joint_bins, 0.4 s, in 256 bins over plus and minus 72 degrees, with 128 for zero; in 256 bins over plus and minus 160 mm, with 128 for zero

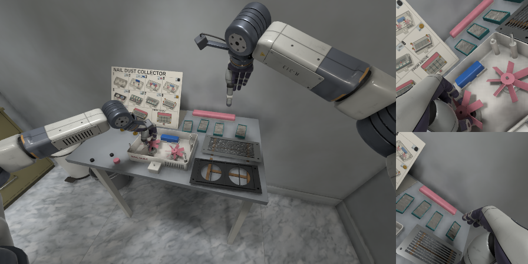R joints 101 11 -75 79 -117 94 -117, 625 21 301, 0 0 -100, 100 0 0, 96, tips 15 -12 123, 21 106 124, 4 106 125, -13 107 122, -28 104 102. L joints 64 69 -68 106 66 -62 33, 556 331 65, -8 -2 -100, -99 13 8, 14, tips 15 -26 124, 15 -65 125, 7 -45 63, -10 -43 56, -22 -42 51. Torso joints 600. Base. Head 13 40. Camera 133 19 540, 74 17 -65, 23 -97 0

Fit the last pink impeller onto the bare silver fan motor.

128 128 128 128 128 128 128 255 128 128 128 128 128 128 128 128 128 128 128 128 128 128 128 127 128 128 128 127 129 128 1 128 128 128 128 128 128 128 128 128 128 128 128 128 128 128 128 128 128 128 128 128
